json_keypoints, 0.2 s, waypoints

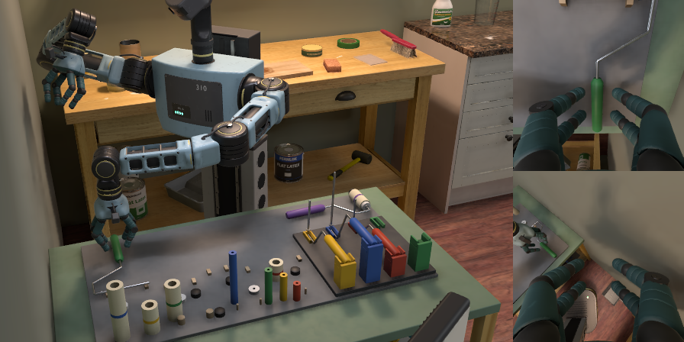R 382 -264 341, 53 -2 -85, -5 -100 0, 37, tips 19 -27 131, 19 27 131, -19 27 131, -19 -27 131. L 552 20 66, 2 -1 -100, 72 -70 2, 36, tips 18 26 131, 19 -26 131, -19 -26 131, -19 25 131. Base. Camera 1559 949 950, -79 -41 -46, -45 89 -1
{"right": {"points": [318.3, -261.0, 442.5, 383.2, -235.4, 340.7, 380.4, -292.5, 340.6], "thumb": [18.6, -26.8, 131.0], "index": [18.6, 26.6, 131.0], "middle": [-18.6, 26.6, 131.0], "ring": [-18.6, -26.6, 131.0]}, "left": {"points": [550.1, 21.4, 185.9, 571.9, 0.9, 66.4, 532.2, 39.7, 65.4], "thumb": [18.4, 25.9, 131.1], "index": [18.6, -25.9, 131.4], "middle": [-18.6, -25.6, 130.7], "ring": [-18.6, 25.4, 130.6]}, "base": [0.0, 0.0, 0.000]}

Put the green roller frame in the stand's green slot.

{"right": {"points": [318.3, -260.9, 442.5, 383.2, -235.3, 340.8, 380.3, -292.4, 340.6], "thumb": [18.6, -26.1, 130.9], "index": [18.6, 27.0, 130.7], "middle": [-18.6, 27.0, 130.7], "ring": [-18.6, -27.1, 130.7]}, "left": {"points": [549.0, 20.5, 168.2, 570.9, 0.1, 48.7, 531.0, 39.0, 47.8], "thumb": [18.4, 25.4, 131.0], "index": [18.6, -25.8, 131.4], "middle": [-18.6, -25.3, 130.7], "ring": [-18.6, 24.9, 130.5]}, "base": [-0.1, 0.1, 0.000]}
